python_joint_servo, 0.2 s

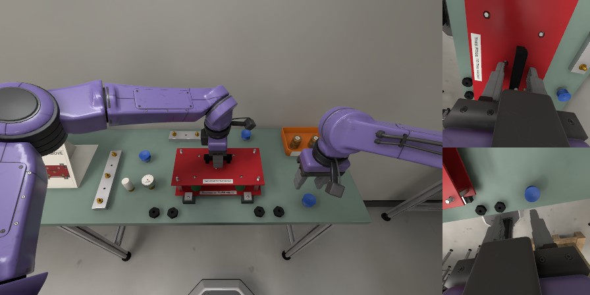R joints 129 65 51 130 -51 -94 86, 392 -234 149, 0 0 -100, 1 -100 0, 46. L joints 108 15 66 89 84 86 -47, 496 9 119, 0 0 -100, 100 1 0, 40. Torso joints 788. Base. Head 0 52. Camera 126 0 637, 62 0 -78, 0 -100 0
right.servo_j([2.252, 1.132, 0.898, 2.265, -0.898, -1.637, 1.500])
right.gripper.move(0.046)
left.servo_j([1.890, 0.259, 1.149, 1.553, 1.467, 1.495, -0.824])
left.gripper.move(0.040)
torso.move(0.788)
base.move(0.000, 0.000, 0.000)
head.move(0.000, 0.901)

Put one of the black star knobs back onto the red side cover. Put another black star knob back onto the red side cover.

right.servo_j([2.278, 1.068, 0.920, 2.277, -0.849, -1.625, 1.551])
left.servo_j([1.968, 0.281, 1.176, 1.569, 1.504, 1.567, -0.982])
head.move(-0.003, 0.900)
